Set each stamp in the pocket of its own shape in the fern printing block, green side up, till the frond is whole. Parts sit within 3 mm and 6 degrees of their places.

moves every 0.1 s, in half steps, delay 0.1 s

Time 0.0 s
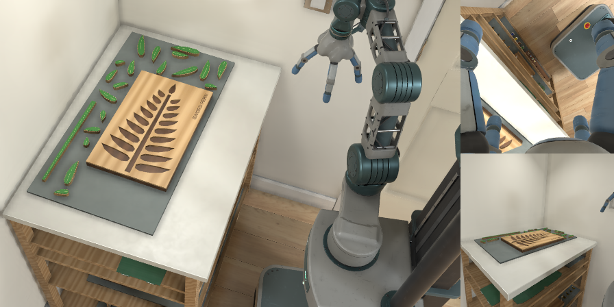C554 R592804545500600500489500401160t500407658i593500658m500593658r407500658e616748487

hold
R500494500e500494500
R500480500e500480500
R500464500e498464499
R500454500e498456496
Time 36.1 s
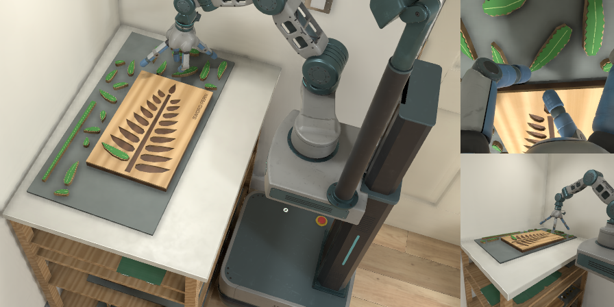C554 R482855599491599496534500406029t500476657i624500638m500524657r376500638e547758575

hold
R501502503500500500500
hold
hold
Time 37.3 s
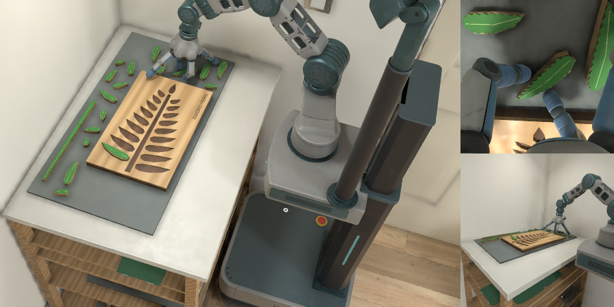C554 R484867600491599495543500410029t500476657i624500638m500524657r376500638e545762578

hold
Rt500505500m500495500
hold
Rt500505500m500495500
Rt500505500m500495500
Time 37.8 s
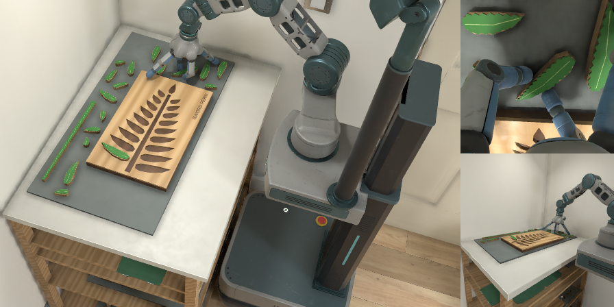C554 R484867600491599495543500410021t500480657i624500638m500520658r376500638e545762578

Rt500505500m500497500
Rt500502499i499500500m500496498r502500501
Rt500502498i497500503m500494497r505500504
R501492498i494500505r507500506
R500482500i493500505m500495497r504500504
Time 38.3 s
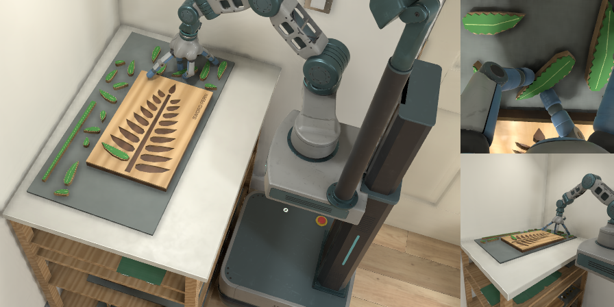C554 R484867600491599495543500410018t500482658i622500640m500518658r379500640e545762578

R500468500i494500505m500496498r505500504
R500458500i494500505r505500504
R500456500
R500462500i497500502r504500503
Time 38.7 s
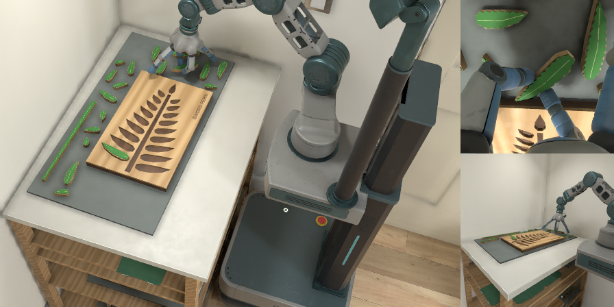C554 R484859600490599495543500410018t500482657i614500647m500518657r386500646e548758577

R500478500i501500499r502500501
R500492500i501500499
Ri499500501r502500501
hold
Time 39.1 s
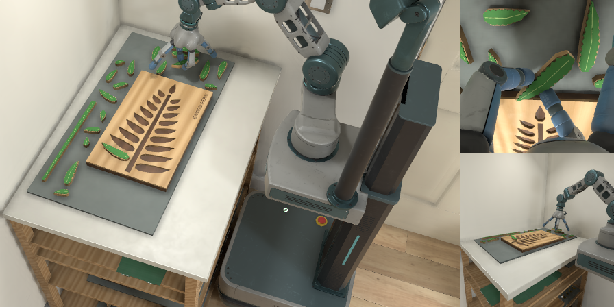C554 R484856600491599495543500410018t500482657i614500647m500518657r388500648e548757576

R498500496
R487498478500508500500i502500498e497502489
R473494451501518498500e488498474
R457492420499528497500e473496463
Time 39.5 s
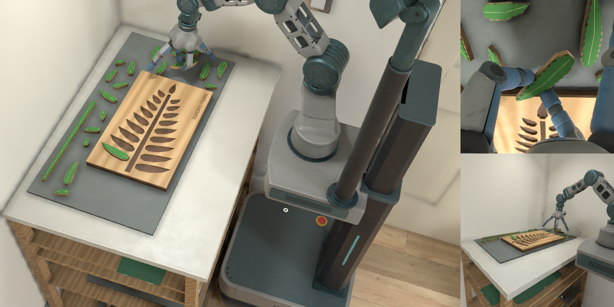C554 R483855597490599496539500408018t500482657i613500647m500518657r389500648e548758576

R443494398499536497500i497500502e461496453
R438498390499540497500e454498449
R437500387499542497500e450500447
R437500387501542498500e450506444
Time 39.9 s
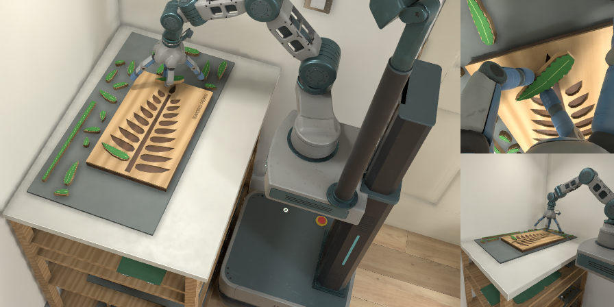C554 R471854576492600498513499401018t500482657i611500648m500518657r389500648e541757566

R436500389501542498500e445510444
R439500388501542498500e442512441
R436500389500542500500e442516441
R437502387500542500500e443526440
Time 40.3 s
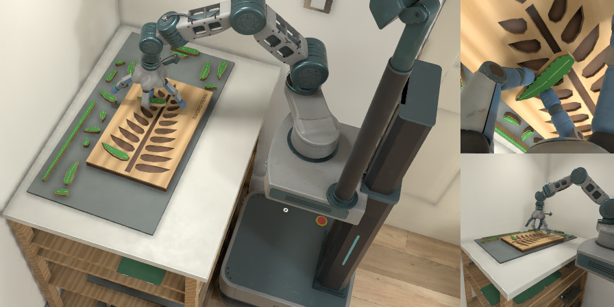C554 R457854553493600501482500402018t500482657i611500649m500518657r389500648e529758554

R439500388500542500500
R441504392500540500500
R443508400500536500500
R456508422500528500500
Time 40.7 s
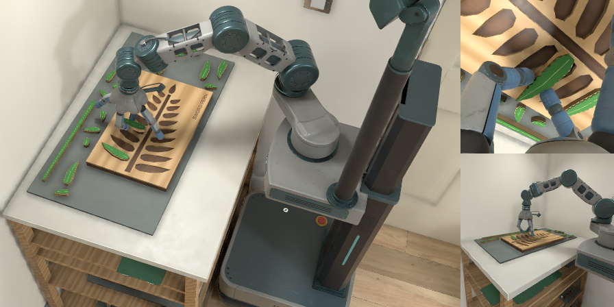C554 R445855530494600503453500412018t500482657i611500649m500518657r389500648e517764541

R471506447499520502500
R487502476501510503500
hold
R498500499500500500500
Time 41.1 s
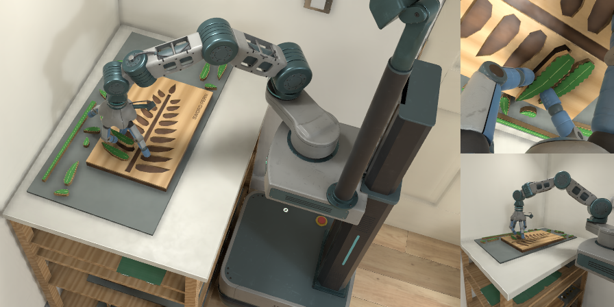C554 R439856520494600504442500418018t500482657i611500649m500518657r389500648e509767533

R500500500
hold
R500500500
R500512500498500499500
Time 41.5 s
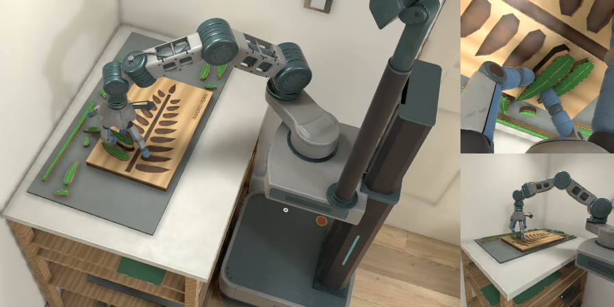C554 R439856520494600504442500418018t500482657i611500649m500518657r389500648e509767533

R500524500498500496500
R500524500
R500516500
R500510500
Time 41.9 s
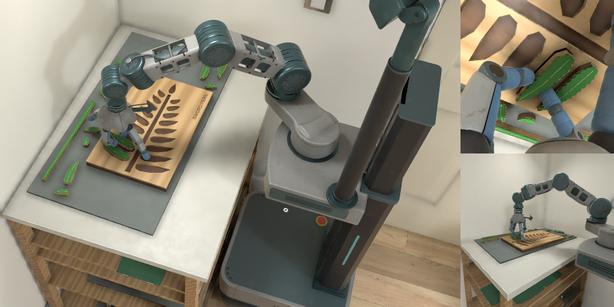C554 R439860520496600503442500418018t500482657i611500649m500518657r389500648e507769533

R500508500
hold
Rm500497499
Rt500501500m500499500
R501504503t500499500m500501500
Rt500497500m500503500
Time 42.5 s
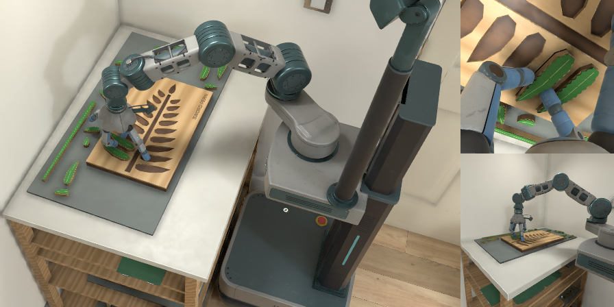C554 R439861520496600503442500418018t500482657i611500649m500518657r389500648e507770533

hold
hold
hold
R500500500
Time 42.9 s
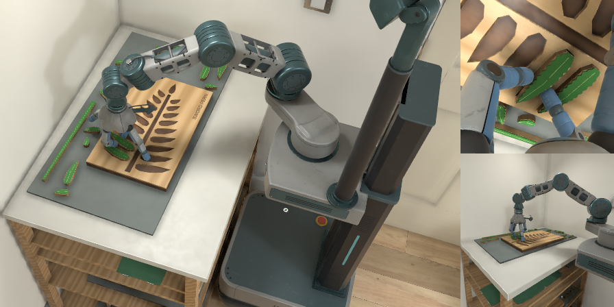C554 R439861520496600503442500418020t500480657i611500649m500520657r389500648e507770533

R500494500t500498501m500502501
R500486500m500502501
R502480501i505500497r495500497
R500486500i509500493r491500494
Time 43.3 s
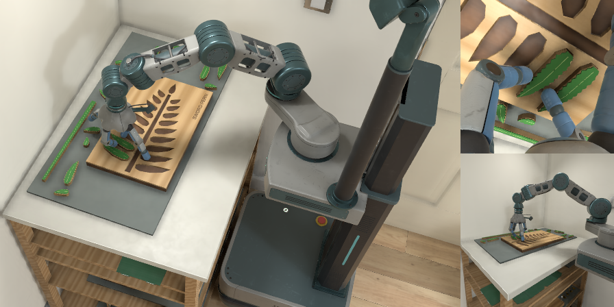C554 R439860520496600503442500418024t500479658i611500649m500521657r389500648e508769533

R500494500i510500492r490500492
R500500500i507500494r493500494
Ri505500496r495500496
R502500504500502500500t500494500i503500497m500506500r497500497
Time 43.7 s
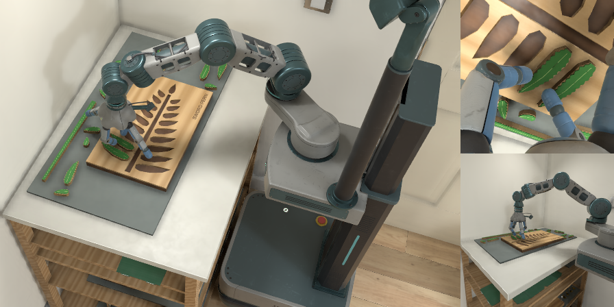C554 R439858520496600503442500418024t500478658i621500641m500521658r379500641e508768533

R511492521498512499500t500483500m500518500
R522484541497526501500t500477500m500528500
R537476569496544500500t500466500i501500499m500535500e539478547
R548474590494558499500t500463500m500537500e545480560
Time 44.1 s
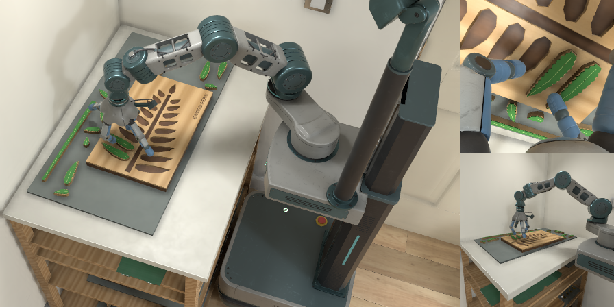C554 R441856524496600503435499424056t500462658i623500639m500537658r377500639e510766536

R553480602493564496500t500463499m500538499
R554490603493564496500t500472500m500529500
R554496600493564496500m500521499
R556496601493564496500t500491499
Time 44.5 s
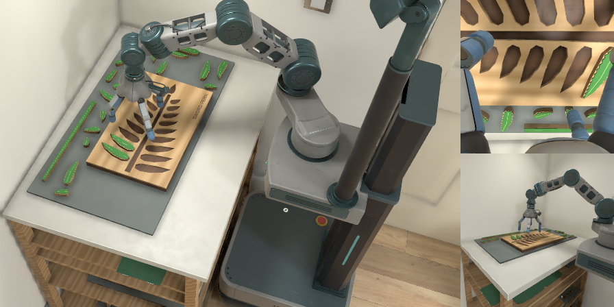C554 R452853544498600500408498460146t500416658i624500638m500582659r376500639e521761549

R554496603494564494500
R554496603495566492500
R553496602495566492500
R554496603495564492500e535500554
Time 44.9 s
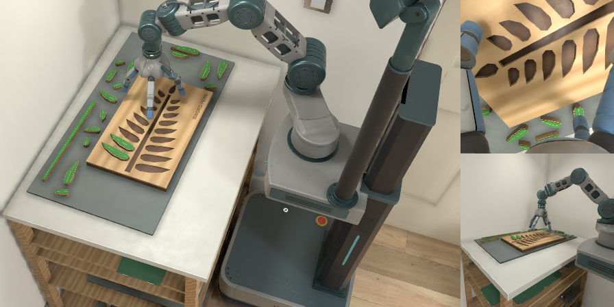C554 R465852568501600495401501514160t500408657i624500638m500593658r376500639e531757563

R554496603495564492500e533502553
R556496601495564492500e529502553
R554496600498564492500e527504549
R554498600499564490500
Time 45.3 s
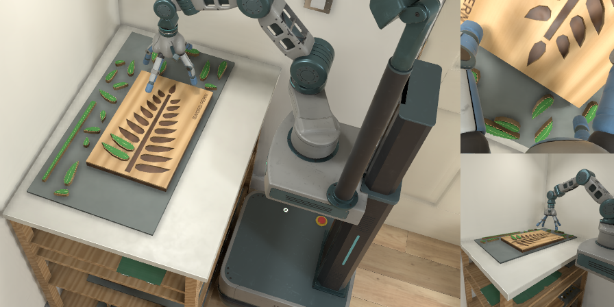C554 R476851587503600492415507553160t500408657i624500638m500593658r376500639e537757572

R550510598499560490500
R547520592498556492500
R537520569498544492500
R526512546500530496500
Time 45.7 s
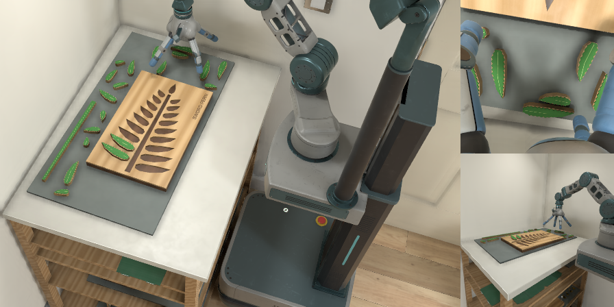C554 R487853608505599488447513584160t500408657i624500638m500593658r376500639e540760582

R513506522501514498500
R505502508
hold
hold
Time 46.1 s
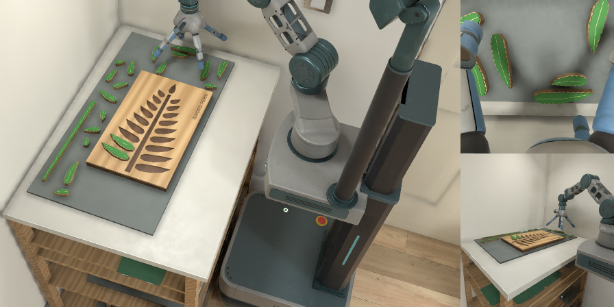C554 R490854614505599487460514591160t500408657i624500638m500593658r376500639e541761585

hold
hold
R500512500
R498524499
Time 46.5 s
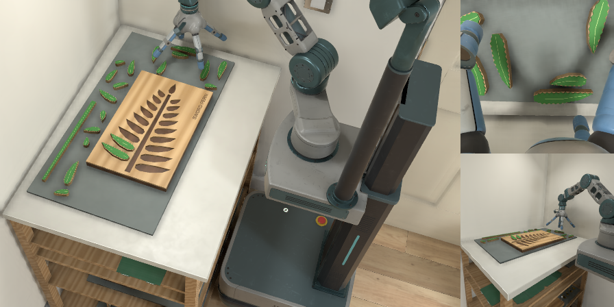C554 R490855614505599487460514591160t500408657i624500638m500593658r376500639e541761585

R498534499
R501538498
R500532500
R501524498
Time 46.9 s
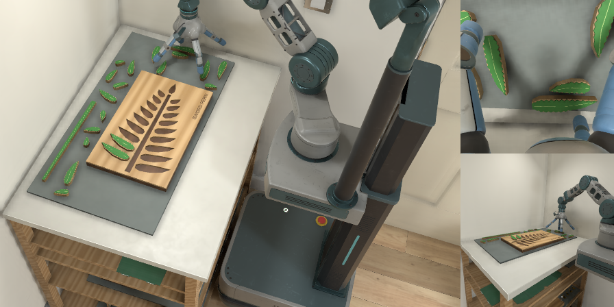C554 R490861614506599487460514590160t500408657i624500638m500593658r376500639e540763586

R503512495
R508504486
R511500478
R511498474
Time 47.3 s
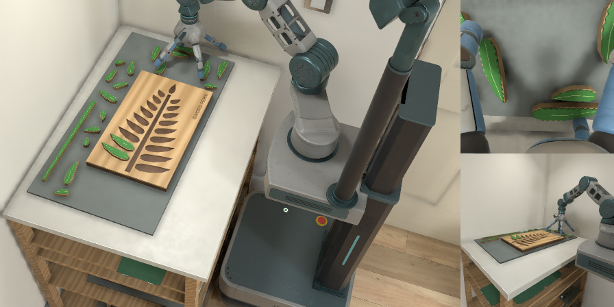C554 R491864613506599487460514590160t500408657i624500638m500593658r376500639e539764586

R515500472e513492489
R515500472
R516500474
R514500473
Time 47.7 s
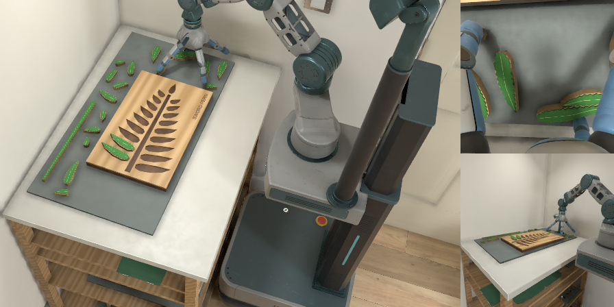C554 R494864606505599488460514591160t500408657i624500638m500593658r376500639e543761583

R512500477
R510498480
hold
R500494500
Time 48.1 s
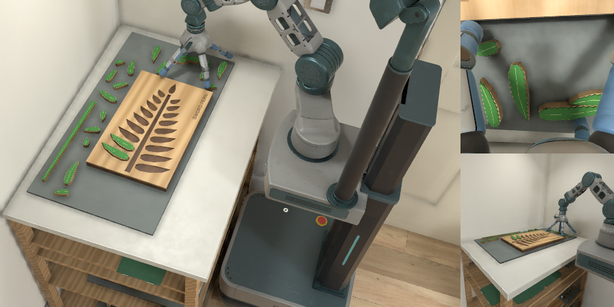C554 R496864602505599488460514591160t500408657i624500638m500593658r376500639e544759581

R498484503
R499470502
R501460498
R499458502501504498500t500506500m500494500
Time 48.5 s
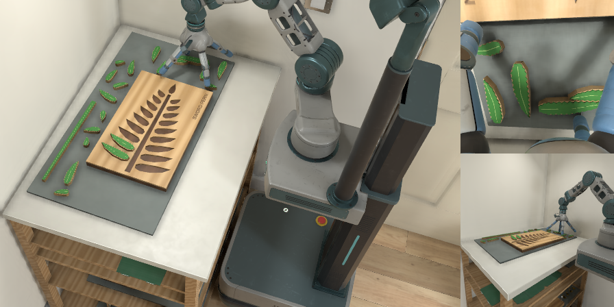C554 R496860602505599487460514591160t500408657i624500638m500593658r376500639e546756580

R495472511504518498500t500512500m500488500
R492490525508534498500t500512500m500489500
R489502538514552499500t500512500m500490500
R487504548519564500500t500512500m500490500
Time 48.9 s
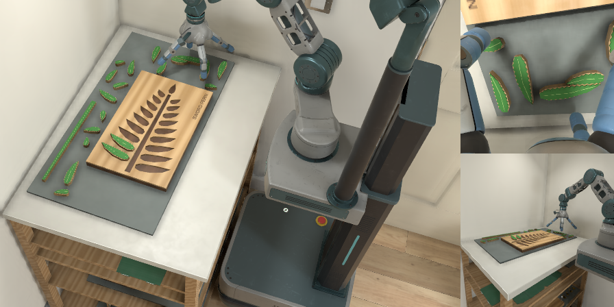C554 R495855605505599490472511595145t500419658i624500638m500583658r376500639e546755579

R490506548516554500500t500512500m500490499
R495506539512536500500t500512500m500490500e493512508
R500504523506518501500t500512500m500489500
R502500508502506501500t500512500m500488500
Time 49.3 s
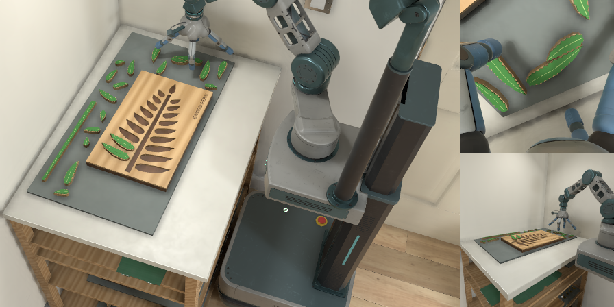C554 R493856614503600499509501600118t500434658i624500638m500571658r376500639e544756580

Rt500512500m500489500
Rt500512500m500489500
Rt500512500m500488500
Rt500512500m500488500
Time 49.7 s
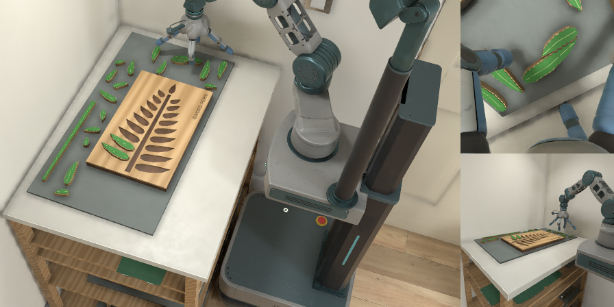C554 R494856616503600500512500599089t500450658i624500638m500557658r376500639e545757581

Rt500512500m500488500
Rt500512500m500487500
Rt500511500m500487500
Rt500506500m500487500
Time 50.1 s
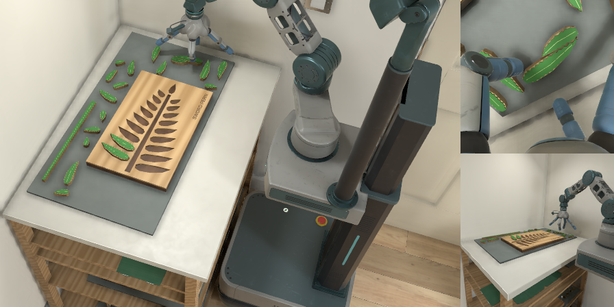C554 R494856615503600500512500599058t500465658i624500638m500543658r376500639e545757581

Rt500502499m500497499
Rt500509497i499500501m500488496r501500501
Rt500502500i500500499m500494500r499500499
Rt500506498i499500501m500487496r501500501
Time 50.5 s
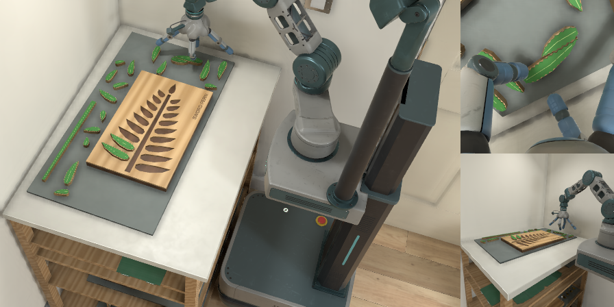C554 R494856615503600500512500599039t500473657i624500638m500532657r377500639e545757581

R498504499500502500500t500497501i501500499m500500501r499500499
R496518502500514500500t500497501
R492536505500524500500
R495544504500520500500
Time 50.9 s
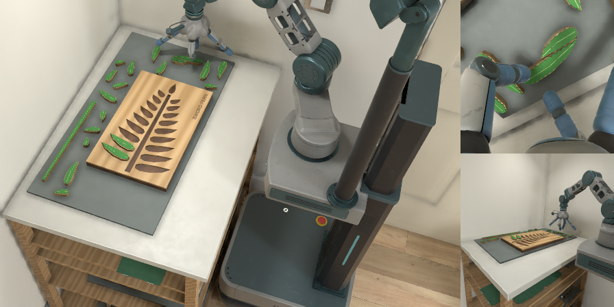C554 R493858616503600500516500599032t500474657i624500638m500525656r376500638e544757581

R499542502
R500528500
R500518500
hold
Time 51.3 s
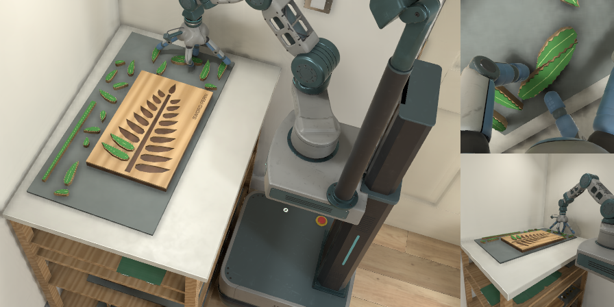C554 R493866616503600499525500597035t500473657i624500638m500527657r376500638e541761583

hold
hold
Rt500504500m500496500
hold
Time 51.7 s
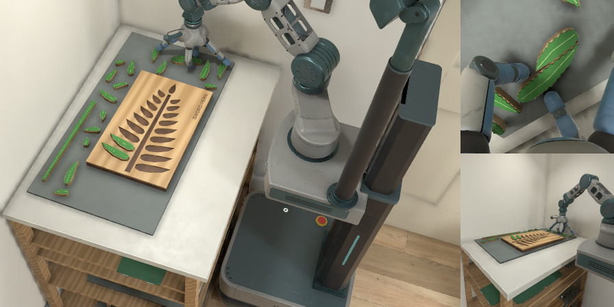C554 R493867616503600499525500597035t500473657i624500638m500527657r376500638e540761583

Rt500505500
Rt500504500m500496500
Rt500504500
Rt500505500m500496500
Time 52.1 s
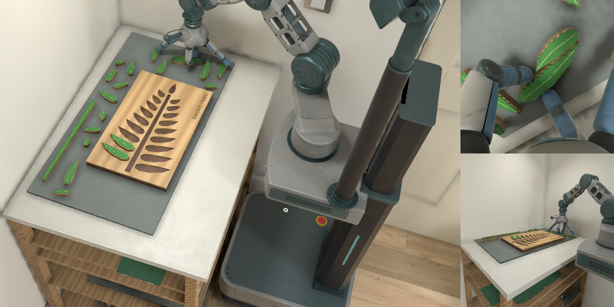C554 R493867616503600499525500597024t500479657i624500638m500522657r376500638e541761583

Rt500501500m500499500
Rt500502498i497500503m500496498r502500502
R500496500i495500505r504500504
R500488500t500504499i494500505m500494498r505500504
R500474500r504500504
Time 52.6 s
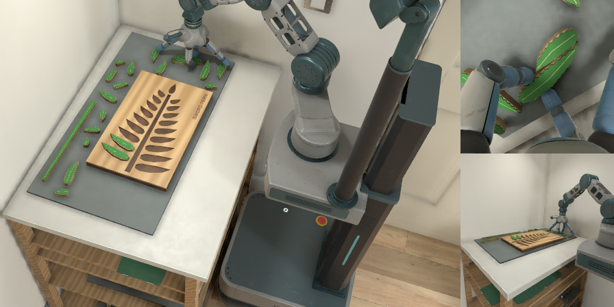C554 R493867616503600499525500597022t500480657i622500640m500521657r378500640e541761583

R500462500t500504499i497500502r504500503
R500456500i495500503r505500504
R498460499i494500504r503500503
R498470499r504500503
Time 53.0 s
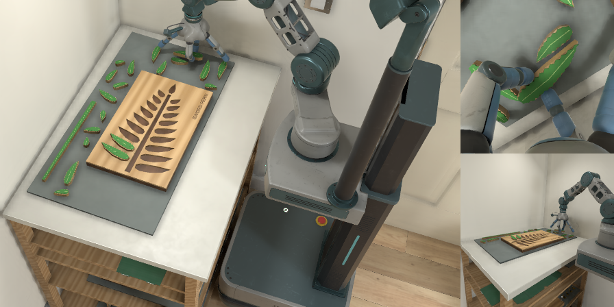C554 R493858616502600499525500597022t500481658i615500645m500521658r384500645e543757581

Rr501500501
hold
R500500500
Rr498500498
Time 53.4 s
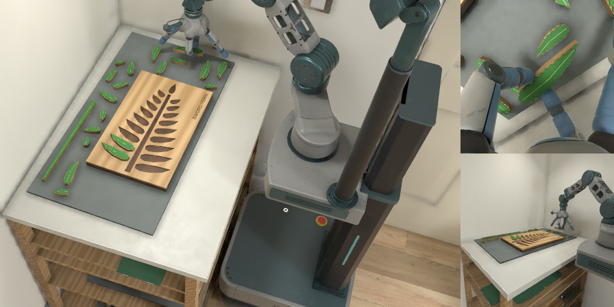C554 R492856616503600499525500597022t500481658i612500647m500521658r385500646e543757581

R497498489500492500500
R494498468500476500500
R487496441499454502500
R479492415497434501500e504488463
